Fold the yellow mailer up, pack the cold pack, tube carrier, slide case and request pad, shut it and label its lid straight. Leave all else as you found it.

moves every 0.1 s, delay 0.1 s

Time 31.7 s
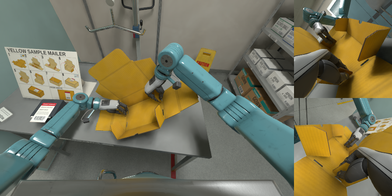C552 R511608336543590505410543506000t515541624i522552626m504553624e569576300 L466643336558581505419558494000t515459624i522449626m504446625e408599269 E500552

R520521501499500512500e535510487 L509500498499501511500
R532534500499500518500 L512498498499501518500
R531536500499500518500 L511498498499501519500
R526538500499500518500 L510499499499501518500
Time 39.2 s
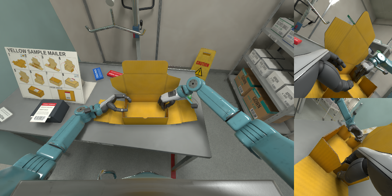C552 R524643345491599504401490507000t514539624i522553626m504554626e585592282 L473629340597514478476513404043t516482624i521423626m504423625e412606261 E500552

R500498500500500499500t500499500i499502500m500502499 Lt489505499
R500494499m500500499
R500483499t500494500i500507500m500505500
R500469498t501489500i500515500m500511500 Lt489504499
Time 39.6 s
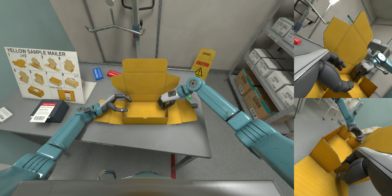C552 R525642345491600504401491507003t514537624i521555626m503555625e586591282 L473629340597514478476513404046t516483624i521423626m504421626e412606260 E500552

R503464497499502501500t501484500i500514499m500513500 Lm500502500
R509467495496507503500t501482500i500517499m501514500
R519477494493515505500t500481500i500516499m501516501
R529488493490522508500i500514500m500516501 Lm499502500
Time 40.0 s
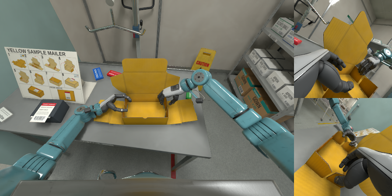C552 R527628343489599502402489515037t515520624i521574626m504571625e594589280 L473629340597514478476513404046t516484624i521423626m504422626e412605260 E500552

R534495493489526510500m500511500
R535499493489527510500i500503500 Lt489503499m499502499
R535501493488527509500 Lm499503499
R535504493488528509500
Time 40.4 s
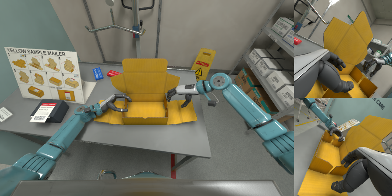C552 R541626339474596493416481552060t515509624i521584625m504584625e605590266 L473629340597514478476513404046t515484624i521423626m504423625e412605261 E500552

R534507494489528510500 Lt489502499m500502500
R534509494489527510500
R534510495488527509500
R534510494488527509500
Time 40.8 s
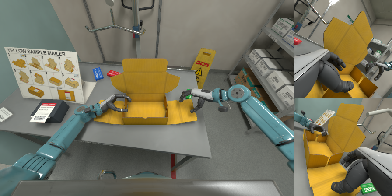C552 R555628336458590491447483583060t515509624i521584625m504584625e613590253 L473629340597514478476513404045t515484624i521423626m504424625e412605261 E500552

R534510494489527509500
R534510494489527509500
R529513494490524508500
R521518495492519507500e504498484 Lt489502499
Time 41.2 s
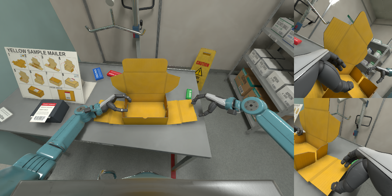C552 R569632334443582496485494599060t515509624i521584625m504584625e617588241 L473629340597514478476513404045t515484624i521423626m504424625e412605261 E500552

R511525498495512504500 Lm499501501
R501530500
R496525500499501500500
R497512500 Lm499501500
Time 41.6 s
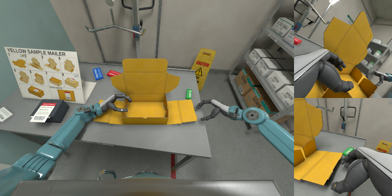C552 R572642333438579500500500600060t515509624i521584625m504584625e614591239 L473629340597514478476513404046t515484625i521423626m504423626e412605260 E500552

Lt489501499
R500501500
Lm499501499
R498499501
R490496501 Lm500501499
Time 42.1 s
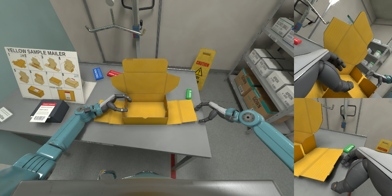C552 R572644333439579500500500600060t515509624i521584625m504584625e614591240 L473629340597514478476513404045t515483625i521423626m504423625e412605261 E500552

R483491502500498500500
R481481503500493499500 Lt489501498
R481472504500489497500
R481471503501485495500
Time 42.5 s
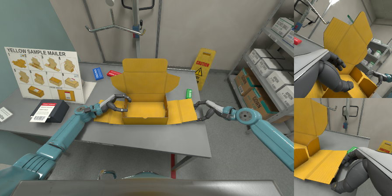C552 R566638334440580496494500600060t515509624i520584625m504584625e615590243 L473629340597514478476513404045t515483624i521423626m504423625e412605261 E500552

R479474503501483494500i501500500
R480479504501482493500
R480483503502482492500i501500500 Lm499501501
R481486503503482492500
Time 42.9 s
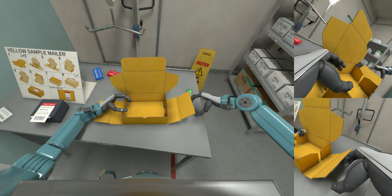C552 R558628334450585484470500595060t515509624i521584625m504584625e615587253 L472629340597514478476513404045t515483624i521423626m504423625e412605260 E500552

R480488502504482492500
R480490502504483491500
R479491502505483491500
R479491502505483492500
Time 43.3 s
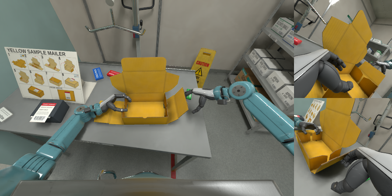C552 R550623335466592479447500585060t515509624i521584625m504584625e611587262 L472629340597514478476513404045t515483624i521423626m504423626e412605261 E500552

R478492501506483493500 Lt490502500
R479492501507484493500
R478492501507484493500 Lm500502500
R477493501507483493500i500501500 Lm500502499
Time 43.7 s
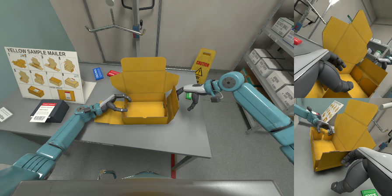C552 R542620335481596481428499569060t515509624i521584625m504584625e607586270 L472629340597514478476513404046t514484625i521423626m504423626e412605261 E500552

R476496501508483494500
R476498501508484494500 Lm499502499
R476501501509484494500
R475506501509485495500 Lt491501498
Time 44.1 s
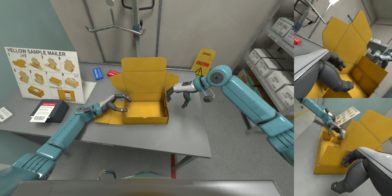C552 R533618336494599490414500550059t515509624i521583625m504584625e600586277 L472629340597514478476513404045t514484625i521423626m504424625e412605261 E500552

R476511501509485496500t500501500i501500500
R480517502506486498500t500502500i501503500m500498500
R486522504504487499500
R491524504506488500500i501505500 Lm499500501
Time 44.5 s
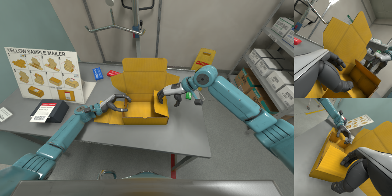C552 R525623337500600501405500531056t515510624i521579625m504584625e595588280 L473629340597514478476513404044t515482624i521423626m504424625e412605261 E500552

R495523504510489499500t500504500i500498500m500497500
R498521504512491499500t500506500m500495500 Lt491503499
R500519504513493499500i500495500m500496500
R501517504513494498500t500501500i500499500m500500501
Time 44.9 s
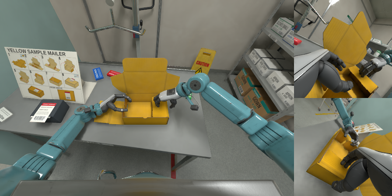C552 R522631339500599515401497516049t515514624i521578625m504579625e594591278 L473629340597514478476513404044t515482624i521423626m504423626e412606261 E500552

R501515504514494498500t500506500i500496500m500499500
R501513504514495498500 Lt491504500
R502512504514495498500t500506500i500496500m500498500
R503510503514496498500t500505500i500496500m500497500 Lm500502499
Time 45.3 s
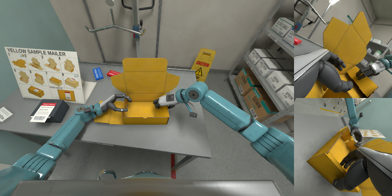C552 R522637341500594534400497507041t515520624i521575625m504578625e596593274 L473629340597514478476513404045t515483624i521423626m504423626e412605261 E500552

R503508503514497498500t500504499i500496500m500496500
R503507503513498498500t500504499i500495500
R502507503513498498500t500503500i500495500m500497500 Lt491503499
R502505503511498499500t500503500m500497500
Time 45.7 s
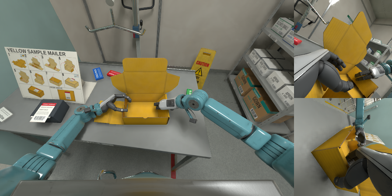C552 R523639342500585552400499502033t515524623i521572625m504574625e598595269 L473629340597514478476513404045t515483625i521423626m504424625e412605261 E500552

R502504502510498500500t500503500i500496500m500497500
R502502502509499501500t500504499i500495499m500497499
R502501502508499501500t500505499i499493499m500497500 Lt492503498
R502500503507499501500t500506499i499493499m500497500
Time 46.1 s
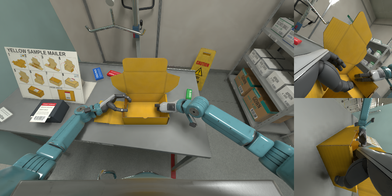C552 R524640343498577564400499499027t515528623i522570625m504570624e599596265 L473629340597514478476513404045t515483625i521423626m504424625e412605261 E500552

R501499502506499502500t500506499i499493499m500497500
R502498502504499502500t500507498i500492498m500497499 Lm499500500
R502498502502499502500t500508498i500492498m500496499
R502497502t500507498i500492498 Lm499500501
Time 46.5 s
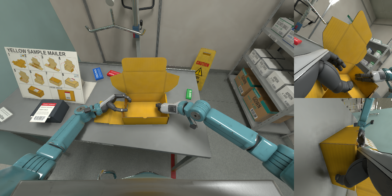C552 R525639344496572569400497497018t516533622i521565625m504566624e601595263 L473629340597514478476513404045t515483624i521423626m504423625e412605261 E500552

R502497501500498501500t500507499i500493499m500497500 Lt491504500
Rt500507498i500492498
Rt500508498i499491498m500497500
Rt500506499
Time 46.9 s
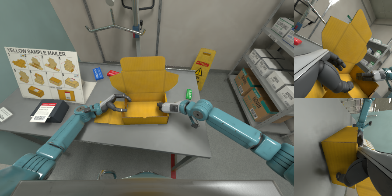C552 R525638344493572569400495495012t516536622i521563625m504563624e602594264 L472629340597514478476513404046t515484624i521423626m504422626e412605261 E500552

Rt500509498i499490497m500496499
Rt500511496i500489496 Lt491502499m499502499
Rt500514495i500487496m500495498
Rm500495498
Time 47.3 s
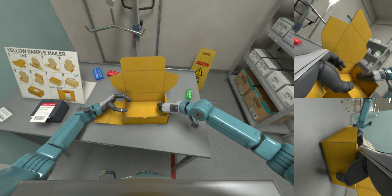C552 R525638344494572569400495495010t516537622i521562625m504562624e602594264 L472629340597514478476513404046t515484624i521423626m504423625e412605261 E500552

hold
Rm500496499 Lt492501499
Rt501515495i499490497m500496499
R499501500t501512496i499492497m500497499
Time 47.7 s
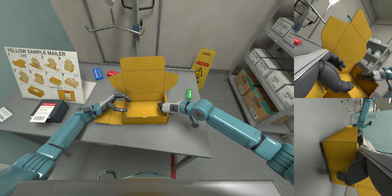C552 R525638344494572570400495496004t515539622i521558624m504559623e602594264 L472629340597514478476513404045t515483624i521423626m504423625e412605261 E500552

Rt501515494i499490496m500496498
Rt501517493i499488495m501495498
Rt502520491i499487494
Rt502522491i499485494m501492498
Rm500492497
R499501501t502519492i500486495m500493497
R498505501500502499500t501515494i500489496m500495498
R498509501500503497500t501512496i500491497m500496498 Lt491502500m499501501
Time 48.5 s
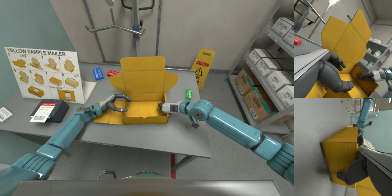C552 R525639344495572570400496496004t515538623i521557624m505558624e602595264 L472629340597514478476513404045t515483624i521423626m504423625e412605261 E500552

R498512501500504496500t500510497i500493498m500497499
R499512501500504496500t500509497i500495498m500498499
R499515500500504496500t501508498i500496499m500499500
R500518501500504495500t503507498i500497499
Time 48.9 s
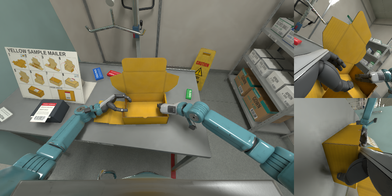C552 R525642345502571571400501502005t512537623i521556624m504558624e598599262 L473629340597514478476513404045t515483625i521423626m504423626e412606261 E500552

R500518500500504495500 Lm500502499
R500520500500504495500i500496499 Lt492502499
R501519500m499500500
Rt504508498i500497499
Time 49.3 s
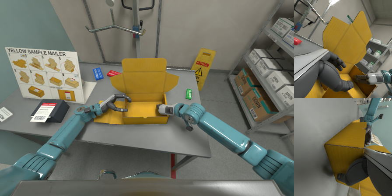C552 R525644345508571570400505507006t512535623i521556624m504557624e594601261 L473629340597514478476513404044t515482625i521423626m504424625e412606261 E500552

L500507499
Rm501500500 Lt491503499
Ri500498499 Lt492504498
R502514500 L499500499
R502512500t504508498 L498490499500500501500i500501500
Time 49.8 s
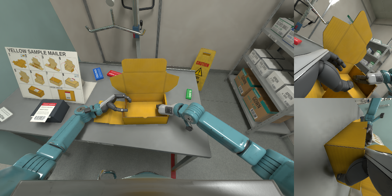C552 R525644345508572569400505507006t512535623i521556624m504558624e594601262 L473629340597514478476513404044t515482624i521423626m504424625e412606261 E500552

R502510500 L487484498500498506500t493510499i500495500m499494500e473492488
R502508500 L472483496500495514500t499510500i500493500m500491500e457483482
R502507500 L459489494499493520500t505505501
L455496493499492522500t507501501
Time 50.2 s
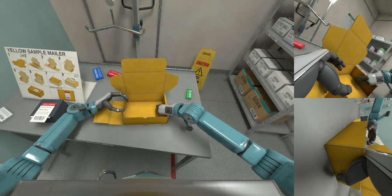C552 R525644345508572569400505506006t513536623i521556624m505558624e594601261 L465624338594528482479509403059t508492623i521418626m504418625e396599254 E500552

L454503493499492521500t506498501
L455507493499492519500
L456510494499493517500
L457511494499493517500
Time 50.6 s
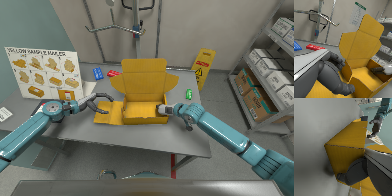C552 R525644345508571570400505507006t513536623i521556624m505558624e594601261 L445626335584554493489503401060t515491624i521416626m504415625e381587246 E500552

L458511494499493517500e476470490
L459511494499493517500e478469492
Rt502507498 L464514495499494515500e485477494
L473519497499495511500e493488496
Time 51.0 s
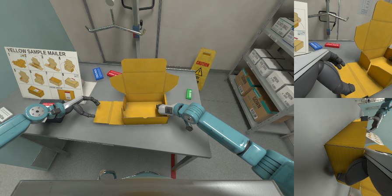C552 R525644345508571570400505507006t513536623i521556624m505558624e594601261 L427631333568573500499500400059t515490624i521416626m504415625e373575243 E500552

L485526498500497507500
L496530500
L502525500
L502513500
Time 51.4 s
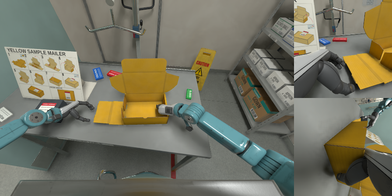C552 R525644345508571570400505507006t513536623i521556624m505558624e594601261 L421642332562578502503500400059t515490624i521416626m504415625e375579242 E500552

hold
L500500501499500501500
hold
L500500501
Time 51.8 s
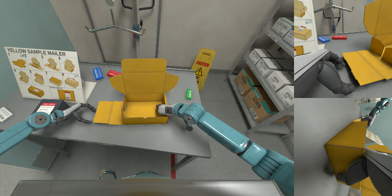C552 R525644345508571569400505507006t513536623i521556624m505558624e594601261 L422644332561579502503500400059t515490624i521416626m504415625e375579243 E500552

L500501501501498500500
L501503502502492500500
L504503502504487500500e502505489
L507502502505487500500e511518481
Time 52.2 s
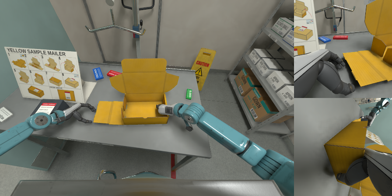C552 R525644345508571569400505507006t513536623i521556624m505558624e594601261 L422644333561579508510502401059t515490624i521416626m504415625e375580241 E500552

L509501502504489500500e517525480
L509500502
L510497501500502501500
L509492500498510500500
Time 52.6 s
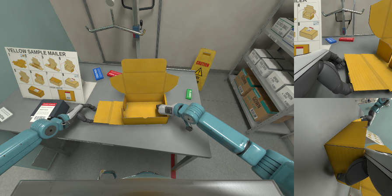C552 R525644345508571569400505507006t513536623i521557624m505558624e594601261 L426644334559578518522506403059t515490624i521416626m504415625e379587236 E500552

L506487500496515500500
L504484500495516501500
L505481500496517501500
L512477501498518503500i501500500
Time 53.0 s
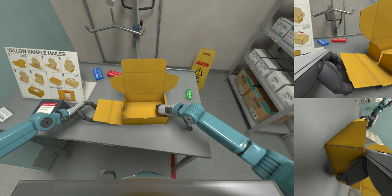C552 R525644345508571569400505507006t513536623i521556624m505558624e594601261 L428639333560580502502501400060t515490624i520416626m504415625e374576245 E500552

L518475502500518505500
L519477504501517507500
L518482504501517507500
L517486504502517507500
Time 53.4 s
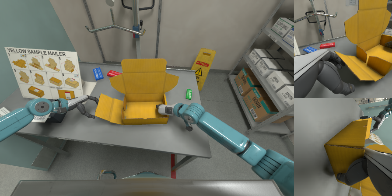C552 R525644345508571569400505507006t513536623i521557624m505558624e594601261 L434629333553584488476500403060t515490624i521416626m504415625e375575252 E500552

L515489503502515507500
L510493502501509505500
hold
hold
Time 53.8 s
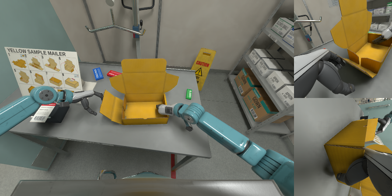C552 R525644345508571569400505506006t513536623i521557624m505558624e594601261 L439625334543588481460500408060t515490624i521416626m504415625e376576257 E500552

hold
Li500500499
hold
L501501501
Li500499500
hold
L500501501
Li500499501
hold
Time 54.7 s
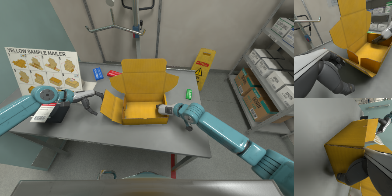C552 R525644345508571569400505507006t513536623i521557624m505558624e594601261 L439625334543588481460500408060t515490624i521415625m504415625e377576257 E500552

L505498501501504502500
Rt502507498 L513494502503511505500
L519491502505516507500i500501500
L521491502505517508500
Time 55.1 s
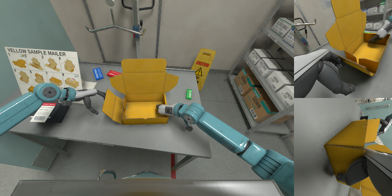C552 R525644345508571569400505507006t513536623i521557624m505558624e594601261 L443623334535591480449501414060t515490624i521415626m504415625e379577261 E500552

L521491502505517508500
L521492502506516508500
Rt502506498 L521492501507516507500
L521493501507516507500
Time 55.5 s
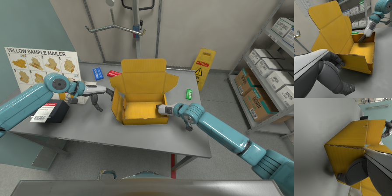C552 R525644345508571569400505506006t513536623i521557624m505558624e594601261 L451620334520596482430501429060t515490624i521416626m504415625e383578268 E500552

L522494502507516506500i501500499
L523496502507517506500
Rt502507498i500496499m500498500 L524499502508516506500
L525503501510515506500
